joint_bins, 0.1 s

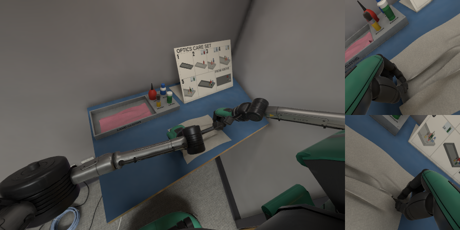R joints 81 100 -103 120 -122 31 -148, 402 -404 15, -1 0 -100, 100 9 -1, 0, tips 15 39 124, 16 54 125, 7 44 65, -10 42 58, -22 41 53. L joints 64 -6 -90 91 21 -91 99, 379 -205 15, -1 -13 -99, -100 -3 1, 0, tips 16 -47 121, 16 -62 124, 7 -44 64, -10 -41 57, -21 -41 52. Torso joints 259. Base. Head -23 40. Camera 125 -32 493, 63 -29 -71, -38 -92 4

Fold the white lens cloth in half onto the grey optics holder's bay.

128 128 128 128 128 128 128 0 128 128 128 128 127 127 128 128 128 128 128 128 128 128 128 128 128 128 128 128 128 128 0 128 128 128 128 128 128 128 128 128 128 127 127 128 128 128 128 128 128 128 128 128
